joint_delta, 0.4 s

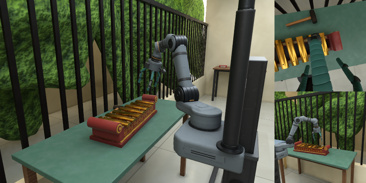R joints 38 3 16 87 -7 73 -99, 543 -329 232, 32 -1 -95, 51 -84 18, 128. Torso joints 629. Base. Camera -95 873 526, 50 -83 -24, -86 -51 -1

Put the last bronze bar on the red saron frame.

done
